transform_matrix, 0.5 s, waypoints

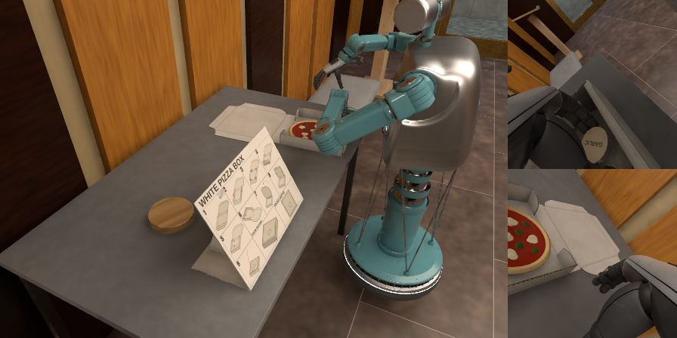R 453 -219 133, 0 0 -100, 90 43 0, 96, tips 15 -12 123, 22 106 124, 4 106 126. L 337 -60 18, 0 0 -100, 0 100 0, 55, tips 15 -13 124, 21 -81 125, 5 -86 126. Base. Camera 86 1453 885, 34 -73 -59, -91 -40 -2
right matrix: -0.426 0.905 0.003 0.453 0.905 0.426 -0.001 -0.219 -0.002 0.003 -1.000 0.133; gripper: 0.096; thumb: 0.015 -0.012 0.123; index: 0.022 0.106 0.124; middle: 0.004 0.106 0.126
left matrix: -1.000 -0.004 0.001 0.337 -0.004 1.000 0.000 -0.060 -0.001 0.000 -1.000 0.018; gripper: 0.055; thumb: 0.015 -0.013 0.124; index: 0.021 -0.081 0.125; middle: 0.005 -0.086 0.126
base: 0.000 0.000 0.000

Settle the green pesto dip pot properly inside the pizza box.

right matrix: -0.426 0.905 0.003 0.453 0.905 0.426 0.000 -0.219 -0.002 0.003 -1.000 0.133; thumb: 0.015 -0.013 0.123; index: 0.022 0.106 0.125
left matrix: -1.000 -0.003 0.002 0.337 -0.003 1.000 0.001 -0.060 -0.002 0.001 -1.000 0.029; gripper: 0.060; thumb: 0.015 -0.010 0.124; index: 0.021 -0.084 0.125; middle: 0.004 -0.085 0.125
